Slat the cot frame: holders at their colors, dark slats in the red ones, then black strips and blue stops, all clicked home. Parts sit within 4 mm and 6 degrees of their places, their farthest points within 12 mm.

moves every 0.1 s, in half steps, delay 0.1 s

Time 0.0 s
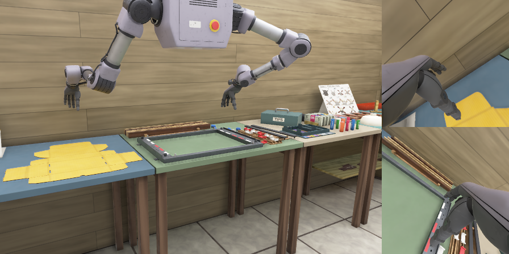C513 R557562664500600500454500589096t515488623i526605624m505606625r484606622l460602603e628480598 L340562647500600500546500411096t515512623i526395624m505394625r484394622l460398603e405521566

hold
R500506500e500506500 L500506500
R500518500e500518500 L500518500e500518500
R500534500e498538494 L500534500e500534500
R500548500e489564477 L500548500e502542500
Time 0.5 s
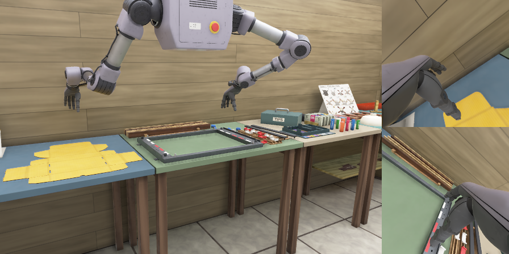C513 R557565664500600500454500589096t515488623i526605624m505606625r484606622l460602603e628482598 L340565647500600500546500411096t515512623i526395624m505394625r484394622l460398603e405522566

R500554500e486576467 L500554500e502544500
R498548500e491560482 L500546500e500542500
R500542500e500544498 L500540500e500542500
R500538500e502538504 L500538500e500542500
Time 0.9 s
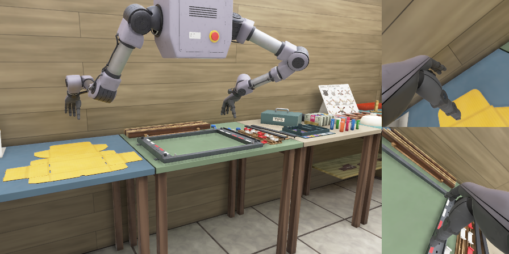C513 R557576664500600500454500589096t515488623i526605624m505606625r484606622l460602603e626495593 L340575647500600500546500411096t515512623i526395624m505394625r484394622l460398603e405531566

R500532500e511520523 L500532500e498540500
R498518500e516496537 L500518500e498530500
Re511490527
hold
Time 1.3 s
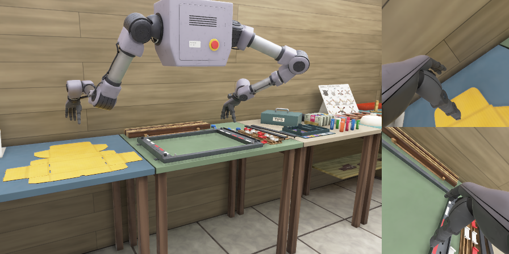C513 R557581664500600500454500589096t515488623i526605624m505606625r484606622l460602603e628499597 L340581647500600500546500411096t515512623i526395624m505394625r484394622l460398603e405539566

hold
hold
R497496512500498500500 L512494495
R491488526500496500500 L527484487
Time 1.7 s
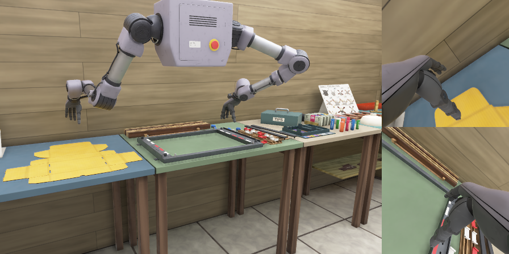C513 R556581664500600500454500589096t515488623i526605624m505606625r484606622l460602603e628498598 L340580647500600500546500411096t515512623i526395624m505394625r484394622l460398603e405539566

R484478545500492500500 L549470479
R475472561500490500500e498484576 L566460469
R472466571500488500500e491500562 L574454466
R470466571500488500500e484526537 L576452464
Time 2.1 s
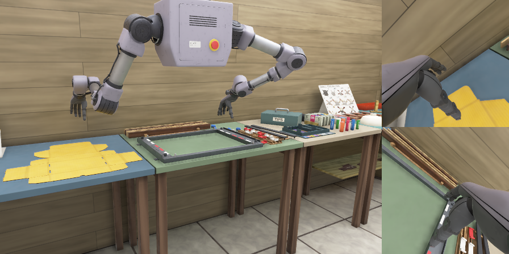C513 R552576674500600500448500586096t515488623i526605624m505606625r484606622l460602603e629495611 L352573642499600500547500412096t515512623i526395624m505394625r484394622l460398603e409543558

R472466571502488500500e477548521 L576454464
R470468571502488500500e469566514 L576454464
R470468569500488500500e459574516 L576452464
R470466571500488500500 L578452466
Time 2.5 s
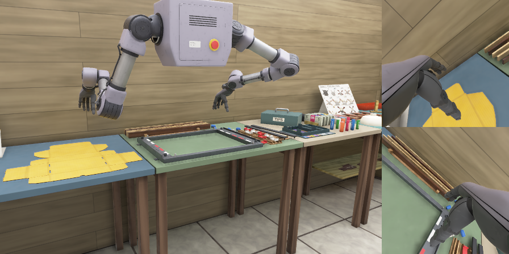C513 R546569689500600500441500581096t515488623i526605624m505606625r484606622l460602603e624503618 L367563634499600500547501412096t515512623i526395624m505394625r484394622l460398603e415547549

R470466569500486500500 L578452464
R472468567502488500500 L574456468
R475474553502490500500 L559464473
R484482535500494500500 L539476482
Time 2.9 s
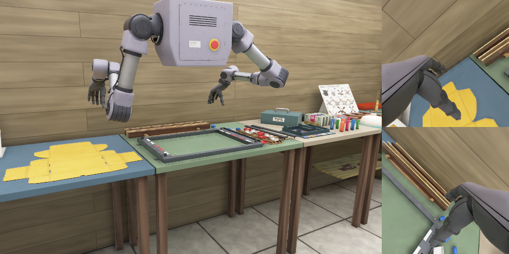C513 R540562704500600500434500575096t515488623i526605624m505606625r484606622l460602603e613518624 L383553627499600501547501412096t515512623i526395624m505394625r484394622l460398603e426550546

R491492516 L518488491
hold
R500502500
hold
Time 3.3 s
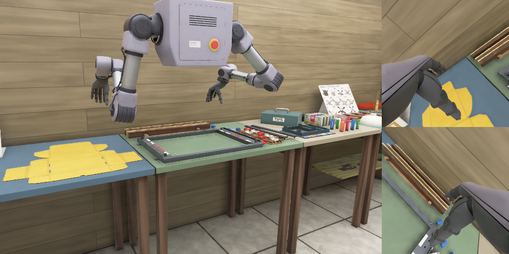C513 R539560706500600499432500574096t515488623i526605624m505606625r484606622l460602603e607523627 L386551625500600500547500412096t515512623i526395624m505394625r484394622l460398603e430551548

B500499499
B500495490
B500487473
B500477455
B500470442
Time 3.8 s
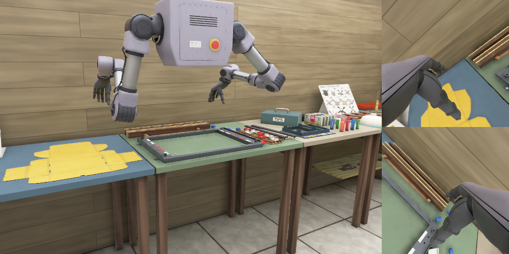C513 R542561706500600500434500575096t515488623i526605624m505606625r484606622l460602603e611523625 L388551628500600500545500411096t515512623i526395624m505394625r484394622l460398603e431551551

B500468438
B500471441
B500475450
B500484468
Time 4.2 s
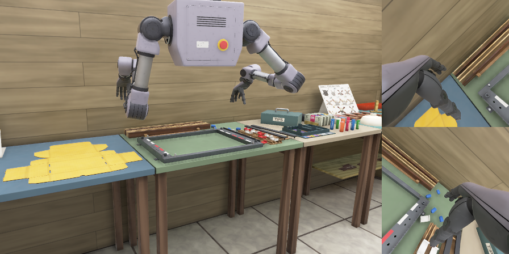C513 R580560703499600500449500586096t515488623i526605624m505606625r484606622l460602603e631523610 L415551654500600500527500404096t515512623i526395624m505394625r484394622l460398603e442551570

B500494487
hold
hold
hold
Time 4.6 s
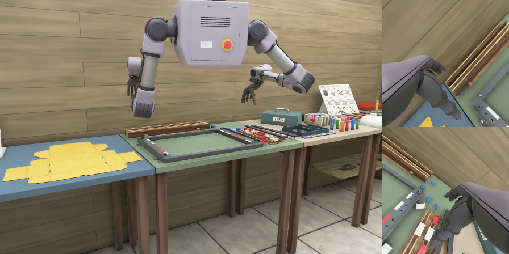C513 R592560700499600500454500589096t515488623i526605624m505606625r484606622l460602603e637523605 L424551661500600500522500402096t515512623i526395624m505394625r484394622l460398603e446551575

R502498500
hold
hold
hold
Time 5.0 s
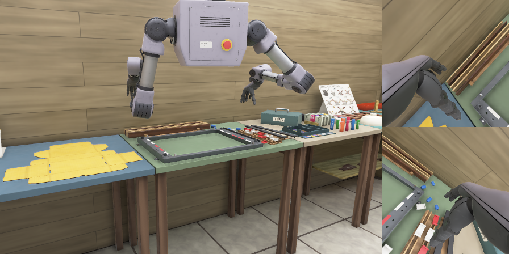C513 R592560700500600500454500589096t515488623i526605624m505606625r484606622l460602603e637523605 L424551661500600500522500402096t515512623i526395624m505394625r484394622l460398603e445551575

hold
Rr501490501l501498501
Rr504458494l505476507
Rr505437467l511447495
Rr503450447l512440467
Rr501479458l507463454
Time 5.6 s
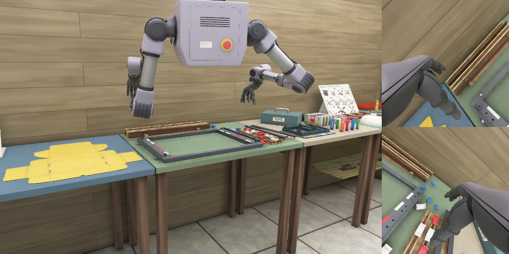C513 R592560700500600500454500589096t515488623i526605624m505606625r488562613l466574609e637523605 L424551661500600500522500402096t515512623i526395624m505394625r484394622l460398603e445551575

Rr500496480l501490466
Rr500499493l499502485
Rr500500495l500501494
hold
